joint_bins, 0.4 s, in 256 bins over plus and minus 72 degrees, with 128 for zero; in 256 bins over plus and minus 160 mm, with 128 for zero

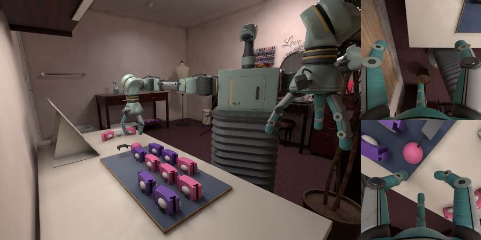R joints 85 99 -82 117 -124 112 -88, 290 -522 103, 0 2 -100, -35 -94 -2, 64, tips 0 -40 147, 34 20 147, -34 20 147. L joints 111 27 -97 81 -111 117 -75, 547 144 232, 0 0 -100, 0 -100 0, 142, tips 0 82 147, 71 -41 147, -71 -41 147. Torso joints 256. Base. Camera 1026 7 356, -91 -35 -22, -35 94 -2

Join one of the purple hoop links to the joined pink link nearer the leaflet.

126 99 131 124 121 134 127 114 128 128 128 128 128 128 128 128 128 128 128 128 128 128 128 128 255 128 128 128 128 128 128 128 128 128 128 128 128 128
